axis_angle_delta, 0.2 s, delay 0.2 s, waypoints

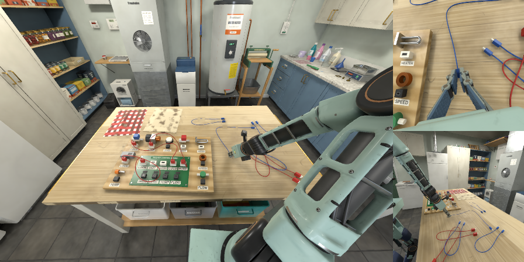R 497 -40 42, 47 16 -87, 31 -95 -1, 9. Base. Camera 4 140 675, 73 5 -68, 6 -100 0

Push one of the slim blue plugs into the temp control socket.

position: 0.0 0.0 -1.1; rotation: -0.73 -0.68 0.02 0.1; gripper: 0.0
base: 0.0 0.0 0.0
